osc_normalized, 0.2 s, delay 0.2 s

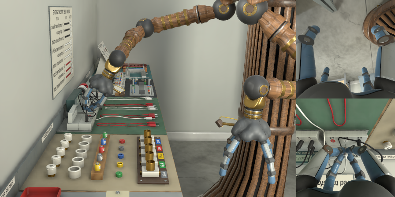R 786 67 97, 50 1 -87, 60 71 36, 9, tips 0 -14 177, 14 0 177, 2 15 177, -14 -2 178. L 158 598 51, 0 0 -100, 45 -89 0, 195, tips 0 110 179, 110 0 179, 0 -110 179, -110 0 179. Base. Camera 550 1700 576, -3 -97 -25, -100 3 3

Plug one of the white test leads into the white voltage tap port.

[0.002, -0.001, -0.050, -0.002, 0.031, 0.001, 1.00, 0.000, 0.000, 0.000, 0.000, 0.000, 0.000, -0.007, 0.000, 0.000, 0.000, 0.007, 0.000, 0.000, 0.000, 0.000, 0.000, 0.000, 0.000, -1.00, 0.000, 0.000, 0.000, 0.000, 0.000, 0.000, 0.000, 0.000, 0.000, 0.000, 0.000, 0.000, 0.000, 0.000, 0.000]
